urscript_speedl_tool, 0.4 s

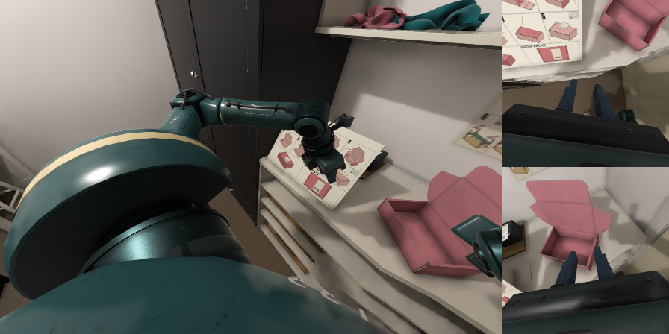R 475 335 134, 74 61 29, 36 0 -93, 30. L 218 335 341, 46 88 13, 27 0 -96, 30. Base. Head 55 42. Camera 1351, 0 67 74, 100 0 0

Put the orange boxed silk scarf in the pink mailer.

speedl(in_tool([0.000, 0.000, 0.000, 0.00, 0.00, 0.00]), a=5) # right
rq_move(185) # right
speedl(in_tool([0.000, 0.000, 0.000, 0.00, 0.00, 0.00]), a=5) # left
rq_move(186) # left
set_base([-0.006, 0.086, -0.239])
set_head([0.00, 0.00])
